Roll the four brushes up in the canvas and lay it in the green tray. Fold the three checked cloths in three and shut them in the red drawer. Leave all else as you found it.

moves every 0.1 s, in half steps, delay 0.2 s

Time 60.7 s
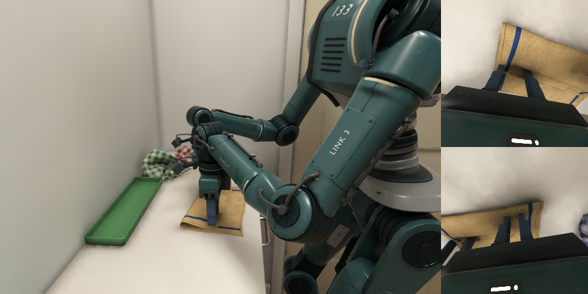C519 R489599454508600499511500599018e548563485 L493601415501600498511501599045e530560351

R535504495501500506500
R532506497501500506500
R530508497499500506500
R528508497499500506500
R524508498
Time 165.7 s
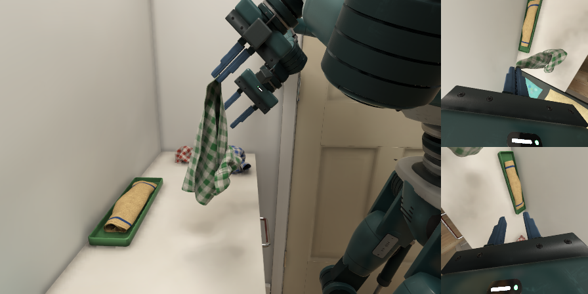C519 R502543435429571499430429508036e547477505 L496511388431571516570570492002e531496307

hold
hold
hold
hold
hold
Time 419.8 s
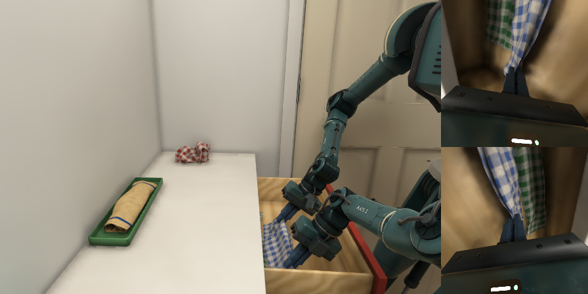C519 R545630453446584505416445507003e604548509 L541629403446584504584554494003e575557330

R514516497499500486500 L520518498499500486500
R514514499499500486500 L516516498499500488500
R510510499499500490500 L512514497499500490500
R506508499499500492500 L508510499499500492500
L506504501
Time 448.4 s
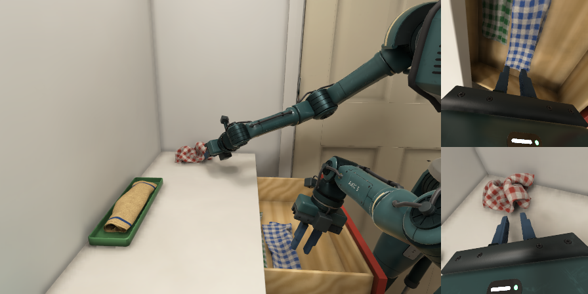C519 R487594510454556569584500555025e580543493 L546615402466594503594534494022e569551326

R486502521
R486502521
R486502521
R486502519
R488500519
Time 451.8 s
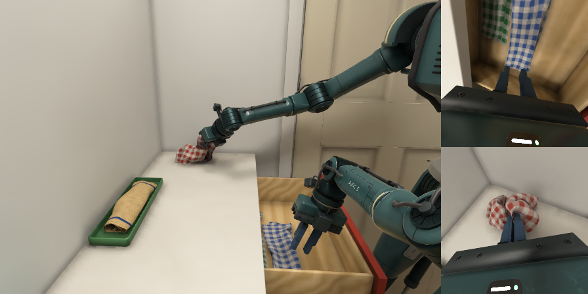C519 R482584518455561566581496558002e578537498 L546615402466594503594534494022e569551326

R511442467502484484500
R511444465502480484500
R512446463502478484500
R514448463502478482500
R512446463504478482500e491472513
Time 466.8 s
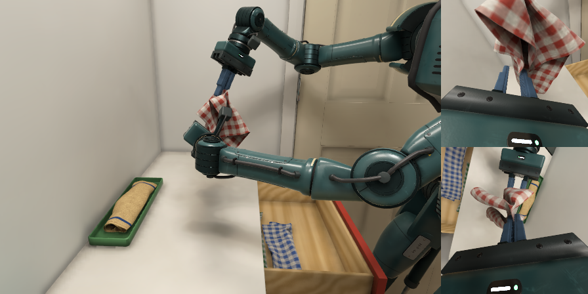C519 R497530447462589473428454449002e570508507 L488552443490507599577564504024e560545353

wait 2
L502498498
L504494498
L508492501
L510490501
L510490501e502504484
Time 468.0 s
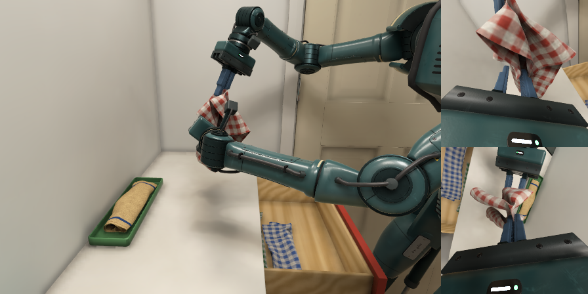C519 R497530447462589473428454449002e570508507 L491549443489507599577564504024e561547349

hold
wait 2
L500500500500500500492
hold
hold
L500500500500500500493
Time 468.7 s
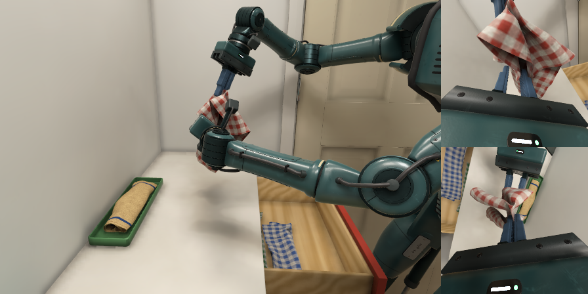C519 R497530447462589473428454449002e570508507 L491548443489507599577564504019e561547348

hold
L500500500500500500497
hold
L500500500500500500497
hold
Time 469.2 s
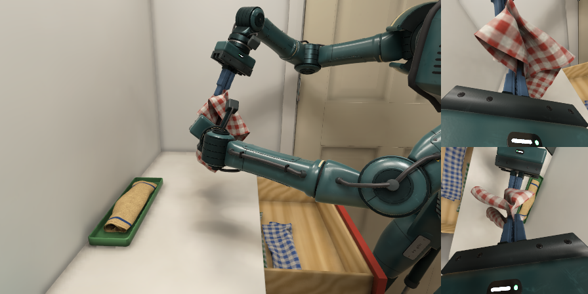C519 R497530447462589473428454449002e570508507 L491548443489507599577564504002e561547348

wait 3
L497496494498500498500
R502500502 L495490487497498494500
L494482481495496489500
R500498500 L492474477493498487500
R500496498 L491470473491498487500
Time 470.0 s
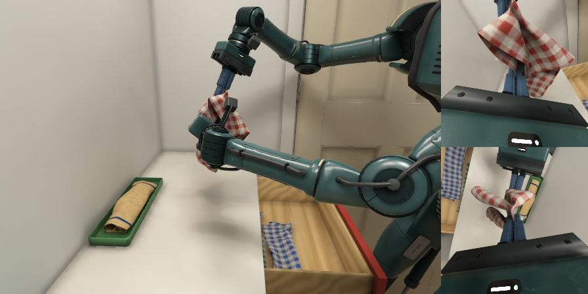C519 R497530447462589473428454449002e570508507 L491547441489508599578562503002e561546347

R500496498 L493468473491496485500
R500494500 L494466475492496483500
R500494500 L496466480490496481500
R500494500 L496464482488494481500
R502492500 L497466486488492483500
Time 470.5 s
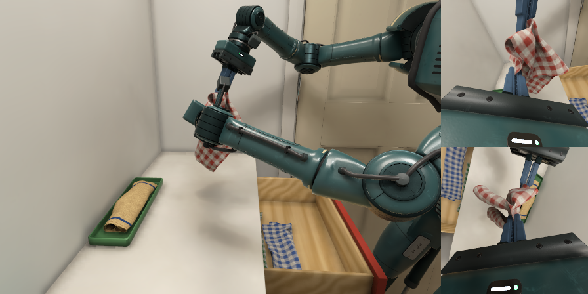C519 R497529447462589473428454449002e570507507 L489539434488518598586551502002e557542339

R502492500 L497466486488492483500e480464474
R502492500 L497466486490492481500
R502490500 L499464488490492481500
R504488500 L501466490490492483500
R504484500 L503466492490490483500
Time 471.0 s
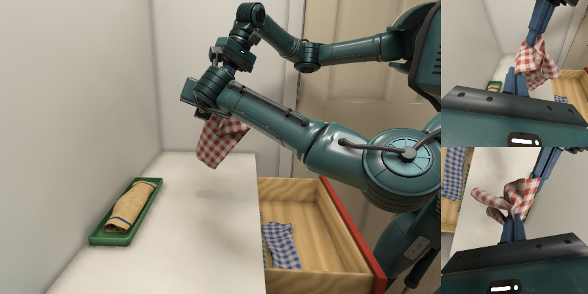C519 R498527446462589473428454449002e570506507 L488530430485531594593536503002e552533332

R504484500 L503466492490488483500
R504486500 L505468492492490483500
R504486500 L503472494493490485500
R502490502 L501478494495492489500
R502494502 L501484494497494494500
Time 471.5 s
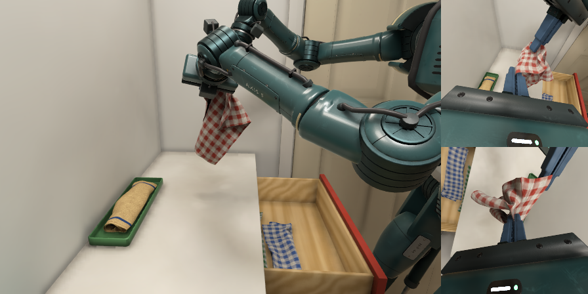C519 R499523446462588473428453449002e569505507 L489521428483543589597521509002e548524329

L500492496498498496500
L498496496
hold
hold
hold
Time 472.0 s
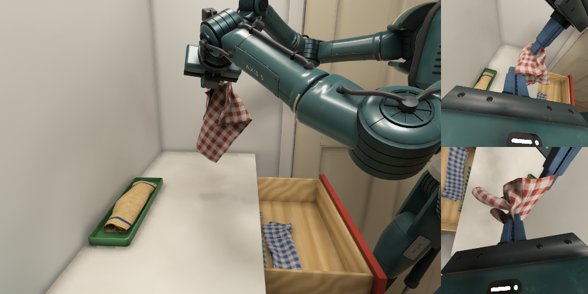C519 R499521446462588472428453449003e569504507 L490518428482547586598515512002e547521329

R500504504502502500500
R500500500500500500500
hold
hold
hold
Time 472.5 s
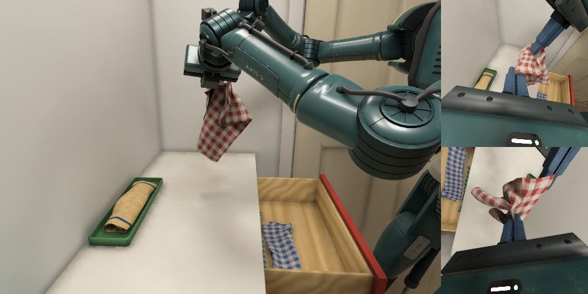C519 R499520446462588472428453449002e569504507 L490518428482547586598515512002e547521329

R500504502502500498538
hold
hold
R502500500500500500500
hold
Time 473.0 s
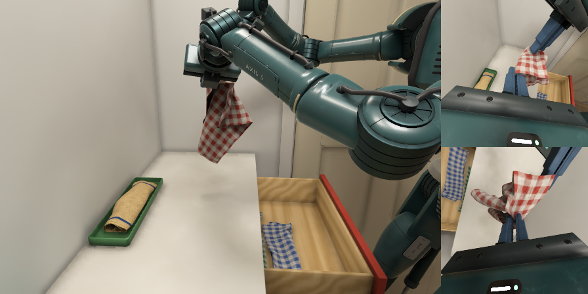C519 R499520446462588472428453449012e569504506 L489517428482547586598515512002e547521329

R500500500
hold
hold
L500500500500498500500
hold
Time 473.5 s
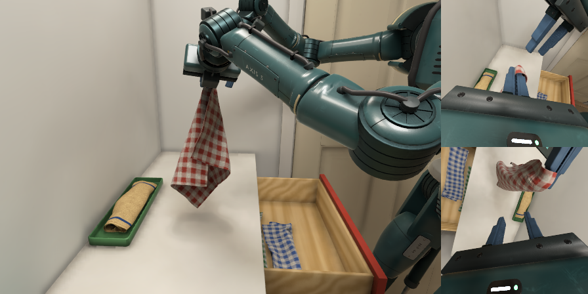C519 R499520446462588472428453449040e569504507 L489517428482547587598515512002e547521329

hold
R502500500 L502498496496500502500
R504500502 L505494488490500503500
R504500504 L506484480485498507500
R503498506502502500500 L506478476481496508500
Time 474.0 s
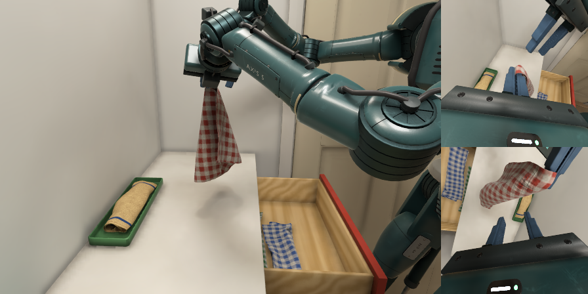C519 R499520446462588472428453449040e569504507 L490517427481548586598516513002e547520328

R503498506 L508476475477496510500
R503498506500502500500 L509478473475496512500
R505498509500504500500 L509482471475496512500
R507498509500506500500 L507484471477496512500
R509500509500506500500 L507486473477496512500
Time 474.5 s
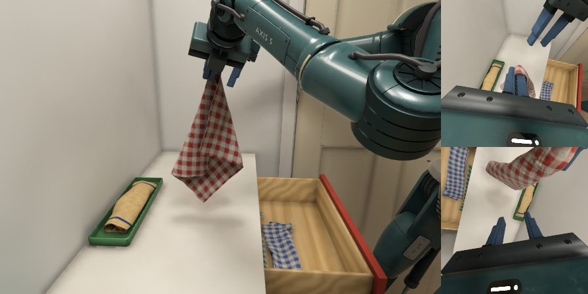C519 R500520447462589474427454449040e570504508 L492512421474561575596527512002e546512324

R509500509500504500500 L507488473475496512500
R509500511500506498500 L509488473475496512500
R509500511500506498500 L509490473475496512500
R511502509500508500500 L509494473475496510500
R511504511500510500500 L509498473473496505500
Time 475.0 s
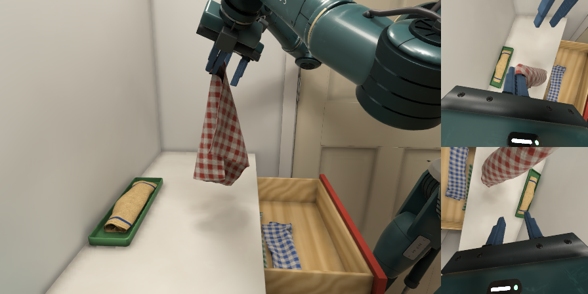C519 R502520450461589476424454453040e572504510 L494508413463573558591540507002e545503322

R511506513500510500500 L511498473473494505500
R511506513500510500500 L510498475473494505500
R509506511500510500500 L508500475475496506500
R509506509500510500500 L510500477478498504500
R507506507500508500500 L508500483484498502500
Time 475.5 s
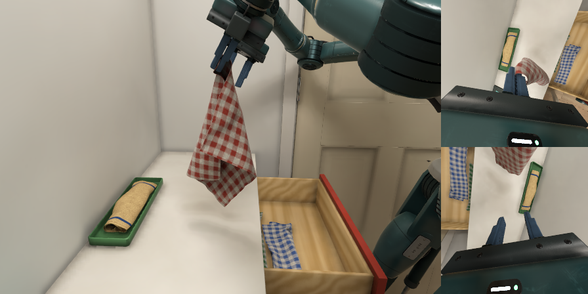C519 R505521453459589479421454460040e575505513 L496508405456582536588547501002e544496322

R504502504 L503498490490498503500
R502502502 L501500494494498501500
hold
R500500500
hold
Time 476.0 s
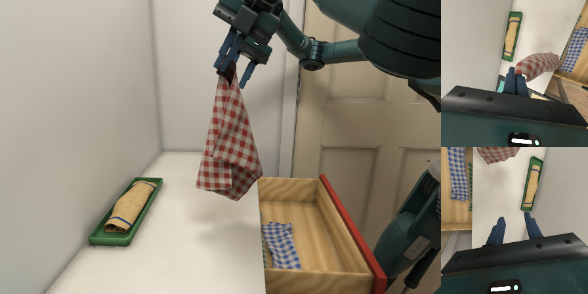C519 R507522455458589482419454465040e576505514 L498507401452585523587550496002e544492322

hold
hold
R500498500
hold
hold
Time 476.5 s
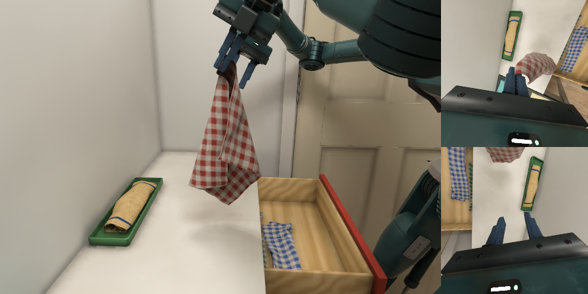C519 R507522455458589482419454465040e576505514 L498507401453585523587550496002e544492322

hold
hold
hold
hold
hold
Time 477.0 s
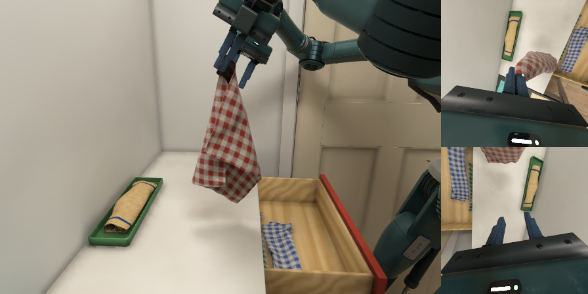C519 R507522455458589482419454465040e576505514 L498507401453585523587549496002e544492322

hold
hold
hold
hold
hold
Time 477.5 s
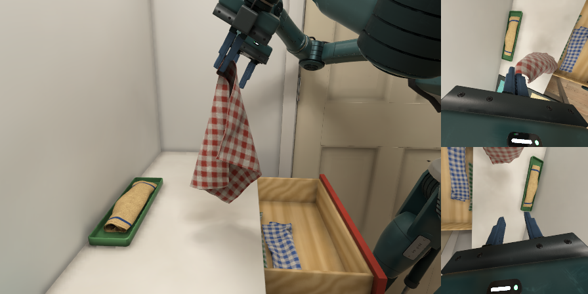C519 R507522455458589482419454465040e576505514 L498507401453585523587549496002e544492322

hold
hold
hold
hold
hold
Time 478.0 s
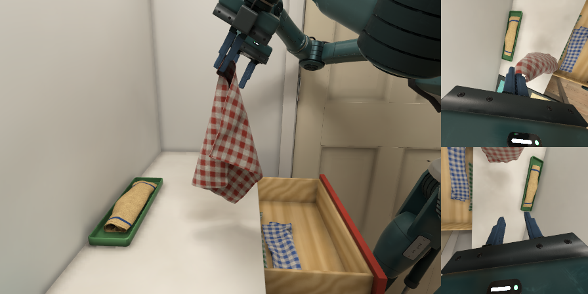C519 R507522455458589482419454465040e576505514 L498507401453585523587549496002e544492322

hold
hold
hold
hold
hold
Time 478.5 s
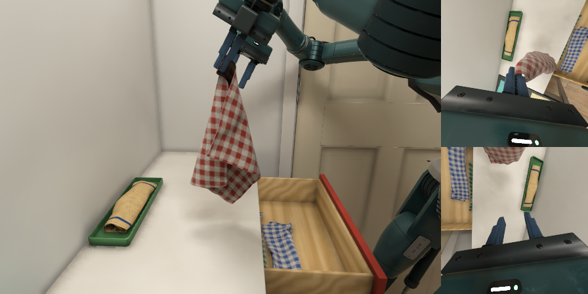C519 R507522455458589482419454465040e576505514 L498507401453585523587549496002e544492322

hold
hold
hold
hold
hold
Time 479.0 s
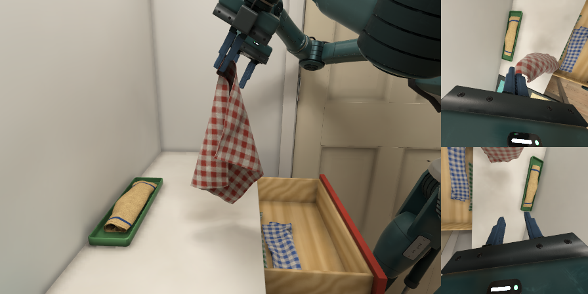C519 R507522455458589482419454465040e576505514 L498507401453585523587549496002e544492322

hold
hold
hold
hold
hold
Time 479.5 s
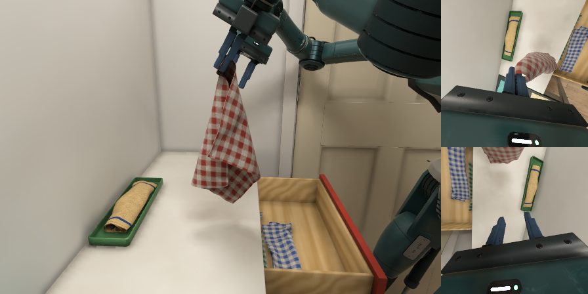C519 R507522455458589482419454465040e576505514 L498507401453585523587549496002e544492322

hold
hold
hold
hold
hold
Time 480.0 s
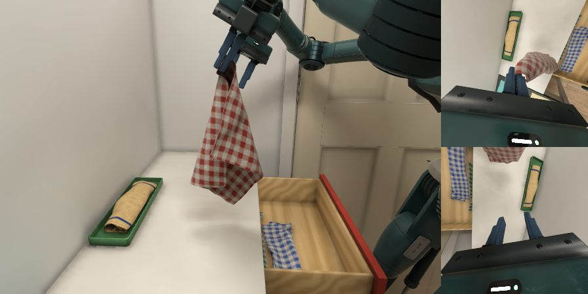C519 R507522455458589482419454465040e576505514 L498507401453585523587549496002e544492322

hold
hold
hold
hold
hold
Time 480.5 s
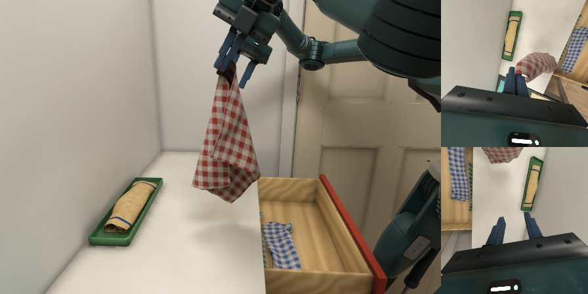C519 R507522455458589482419454465040e576505514 L498507401453585523587549496002e544492322

hold
hold
hold
hold
hold
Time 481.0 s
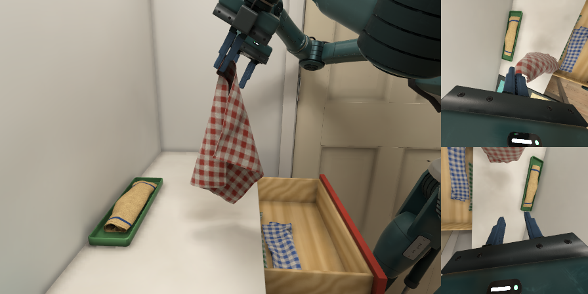C519 R507522455458589482419454465040e576505514 L498507401453585523587549496002e544492322

hold
hold
hold
hold
hold
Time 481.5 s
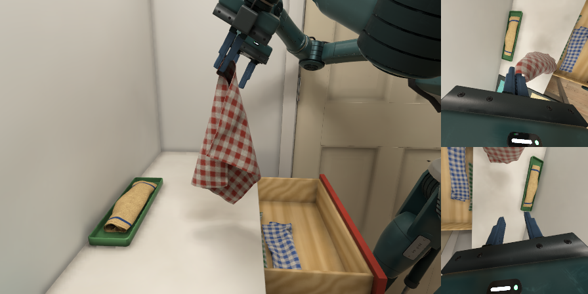C519 R507522455458589482419454465040e576505514 L498507401453585523587549496002e544492322

hold
hold
hold
hold
hold
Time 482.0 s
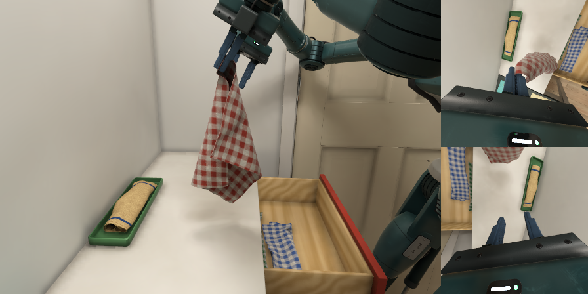C519 R507522455458589482419454465040e576505514 L498507401453585523587549496002e544492322

hold
L498502498502496498500
L496504496502488496500
L497504494503482494500
L497504494503478494500
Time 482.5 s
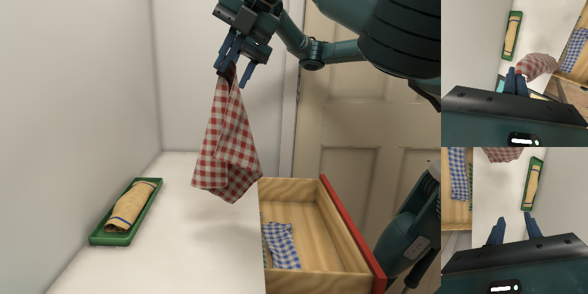C519 R507522455458589482419454465040e576505514 L498508401453585523587549499002e544493322

L497504494503476492500e497494510
L497504494505474492500
L497504494505472492500
L497506494505472490500
L494504495505474490500
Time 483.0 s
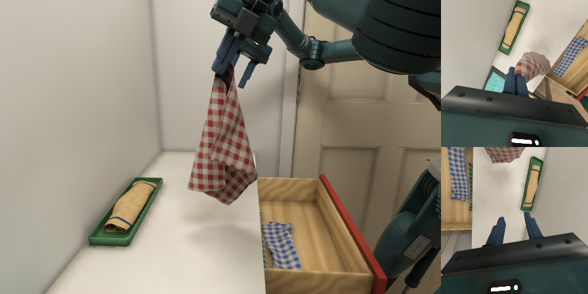C519 R507522455458589482419454465040e576505514 L497509399455588515588542520002e544492325

L495504493503474492500
L497504494503474492500
L497506494505474492500
L497506494505472492500
L499504494505472490500e499494508
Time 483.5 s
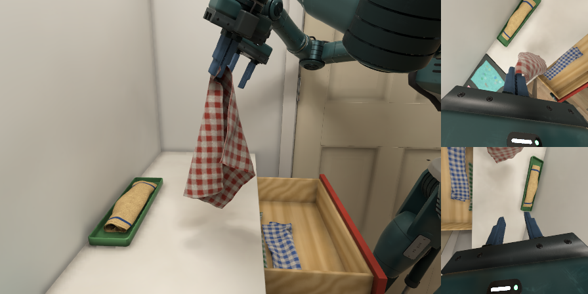C519 R507522455458589482419454465040e576505514 L495510397459591508583533544002e543492328

L499504494507474491500e500484504
L497504494509476493500e503482494
L497502494509474495500
L499504494509474493500
L499504494511474493500
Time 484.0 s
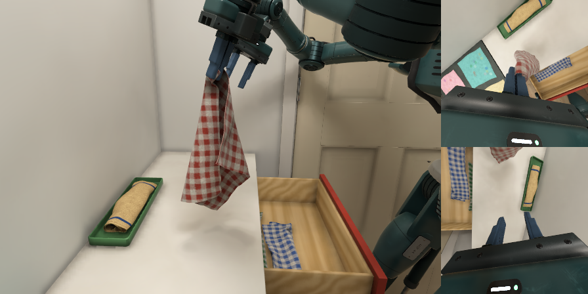C519 R507522455458589482419454465040e576505514 L495512395465594504572524565002e543489329

L497504494511474493500
L497504492509474493500
L499504494509474493500
L499502494509476493500
L499502494509476493500
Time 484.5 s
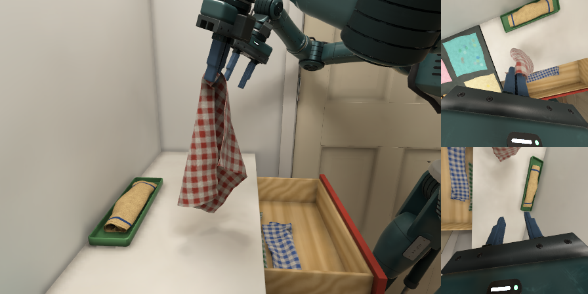C519 R507522455458589482419454465040e576505514 L494513394471596504554513583002e542490330

L497504494509474493500e503492492
L497504494509474493500e503480490
L497502494511474495500
L499502494511474493500
R498500500 L499502494509474493500
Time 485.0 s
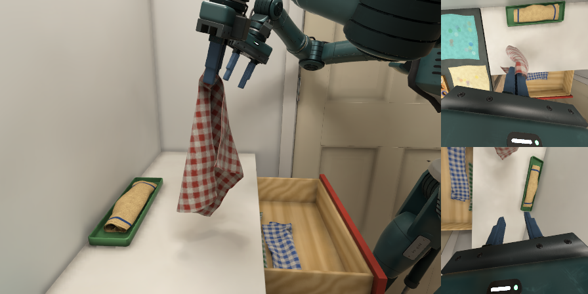C519 R507522455458589482419454465040e576505514 L493514392476597506533502594002e543489329

L499502494509474493500
L499502494509474493500
L497502492509474493500
L497502492509474493500
L497502494509474493500
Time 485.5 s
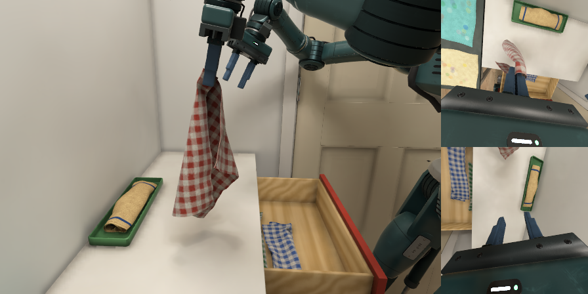C519 R507522455458589482419454465040e576505514 L493514390481598510508492599002e543490328

L499502494509474493500
L499502494509474491500
L499502494507474491500
L499502494507476493500
L497500494509474493500
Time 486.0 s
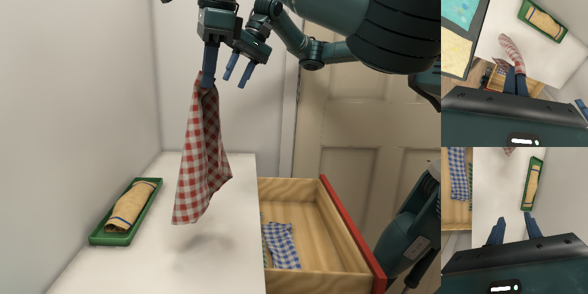C519 R507522455458589482419454465040e576505514 L492515388486598514482484597002e543492327

L497500494509474493500e503496490
L498502496509474493500
L498500496509474491500
L498500496509476489500
L500500496507476489500
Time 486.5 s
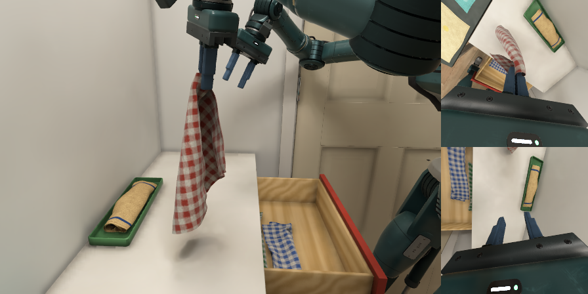C519 R507522455458589482419454465040e576505514 L492515387489598518458479588002e543492325

L500502496507476489500
L500500496507474489500
L500500496507474489500
L500500496507476491500
L500500496507476489500
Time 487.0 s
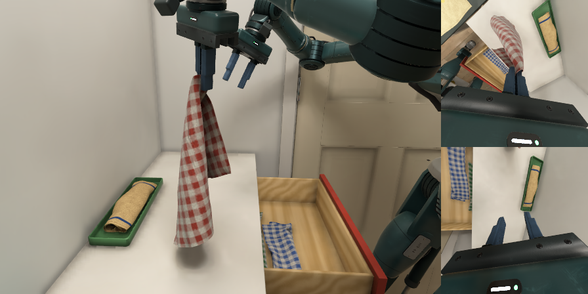C519 R507522455458589482419454465040e576505514 L491515386495597524436479574002e543493325

L498500498509476489500
L498500498509476489500
L500500496507474489500
L500500496507474489500
L500500498507476489500
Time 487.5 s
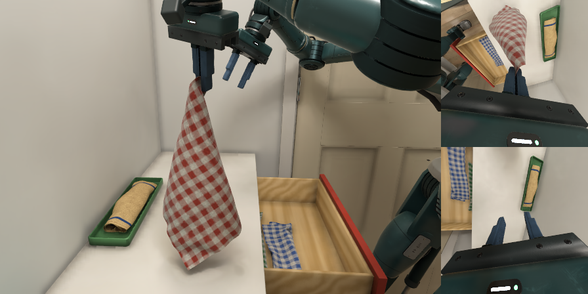C519 R507522455458589482419454465040e576505514 L491515385499595530418482555002e544495324

L498500498509476491500
L500500498511474491500
L500500498511476491500
L500500498511476491500
L500500498511476491500
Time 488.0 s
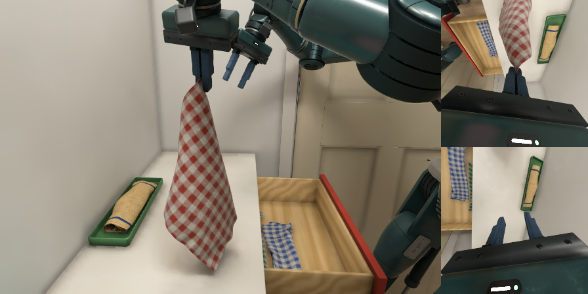C519 R507522455458589482419454465040e576505514 L491515384501592539406487532002e545497322

L500500498511476489500
L500500498511476489500
L498500498509476491500
L498500498509476493500e508506481
L500500498509478493500
